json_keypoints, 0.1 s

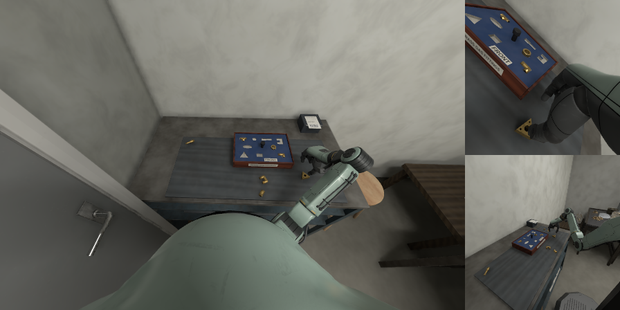R 520 -386 891, 3 1 -100, 98 18 3, 36, tips 20 18 149, 20 94 150, 8 52 89, -13 49 79. Base. Camera 104 -2 1544, 60 -2 -80, -3 -100 0
{"arm": {"points": [516.3, -387.1, 1011.0, 492.4, -390.8, 890.2, 547.1, -381.0, 891.9], "thumb": [19.5, 18.4, 148.7], "index": [19.6, 93.7, 150.2], "middle": [7.6, 52.4, 89.0], "ring": [-13.5, 48.7, 79.3]}, "base": [0.0, 0.0, 0.000]}

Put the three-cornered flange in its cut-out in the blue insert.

{"arm": {"points": [506.7, -395.3, 994.6, 481.8, -399.7, 874.0, 536.6, -390.4, 875.2], "thumb": [19.5, 17.7, 148.7], "index": [19.3, 93.2, 150.2], "middle": [7.5, 52.5, 89.2], "ring": [-13.5, 48.7, 79.4]}, "base": [0.0, 0.0, 0.001]}
